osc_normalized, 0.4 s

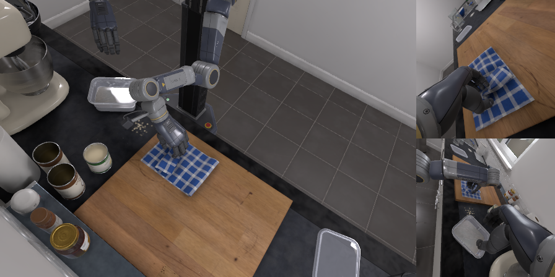R 440 19 1133, 6 8 -100, 57 81 10, 46, tips 15 17 124, 21 78 125, 4 77 125, -12 78 122, -28 80 109. L 562 364 954, 0 0 -100, -4 -100 0, 31, tips 15 -24 124, 21 -70 125, 4 -70 125, -12 -68 121, -28 -70 109. Camera 918 659 1754, -50 -23 -83, -57 81 12

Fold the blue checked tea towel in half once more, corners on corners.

[0.000, 0.000, 0.000, 0.000, 0.000, 0.000, 0.03, 0.000, 0.000, 0.000, 0.000, 0.000, 0.000, 0.000, 0.000, 0.000, 0.000, 0.000, 0.000, 0.000, 0.000, 0.000, 0.000, -0.068, 0.062, 0.000, 0.000, 0.000, 0.36, 0.001, -0.007, 0.000, 0.000, 0.000, 0.000, 0.000, 0.000, 0.000, 0.000, 0.000, 0.000, 0.000, 0.000, 0.000]
